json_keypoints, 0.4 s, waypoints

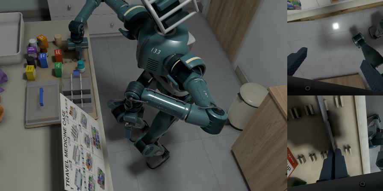R 308 -381 838, 0 0 -100, -93 37 0, 3. L 381 268 1022, 0 0 -100, -72 -69 0, 110. Base. Camera 782 780 2008, -42 -48 -77, -82 57 9
{"right": {"points": [308.5, -381.0, 958.3, 319.0, -384.8, 838.3, 297.8, -376.3, 838.4]}, "left": {"points": [381.0, 268.0, 1141.7, 334.0, 223.1, 1021.6, 427.8, 313.2, 1021.7]}, "base": [0.0, 0.0, 0.000]}

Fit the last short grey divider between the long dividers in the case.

{"right": {"points": [308.3, -381.0, 964.4, 317.8, -384.3, 844.4, 299.2, -376.8, 844.4]}, "left": {"points": [381.1, 267.9, 1141.6, 334.1, 223.1, 1021.6, 427.9, 313.1, 1021.6]}}
